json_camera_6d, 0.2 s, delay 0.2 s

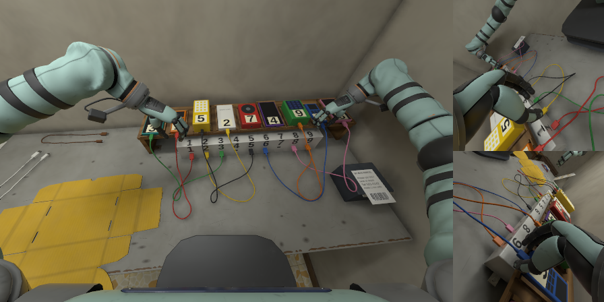R 371 -102 579, 0 59 81, -100 7 -6, 29, tips 13 19 105, 20 59 106, 6 62 106. L -149 -42 424, 0 59 81, -100 -3 2, 28, tips 13 -19 104, 20 -60 105, 6 -60 105. Base. Head 0 48. Camera 535, 0 -59 -81
{"right": {"position": [0.371, -0.102, 0.579], "rotation": [0.090, 0.807, -0.583, -0.996, 0.071, -0.055], "gripper": 0.029, "thumb": [0.013, 0.019, 0.105], "index": [0.020, 0.059, 0.106], "middle": [0.006, 0.062, 0.106]}, "left": {"position": [-0.149, -0.042, 0.424], "rotation": [-0.040, 0.808, -0.588, -0.999, -0.032, 0.025], "gripper": 0.028, "thumb": [0.013, -0.019, 0.104], "index": [0.020, -0.060, 0.105], "middle": [0.006, -0.060, 0.105]}, "base": [0.000, 0.000, 0.000], "head": [-0.001, 0.839]}

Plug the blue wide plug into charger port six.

{"right": {"position": [0.365, -0.107, 0.536], "rotation": [0.078, 0.803, -0.591, -0.997, 0.062, -0.048], "gripper": 0.028, "thumb": [0.013, 0.018, 0.104], "index": [0.019, 0.060, 0.106], "middle": [0.005, 0.059, 0.105]}, "left": {"position": [-0.149, -0.042, 0.424], "rotation": [-0.040, 0.808, -0.588, -0.999, -0.032, 0.025], "gripper": 0.028, "thumb": [0.012, -0.019, 0.104], "index": [0.020, -0.060, 0.105], "middle": [0.006, -0.060, 0.105]}, "base": [0.000, 0.000, 0.000], "head": [-0.001, 0.838]}
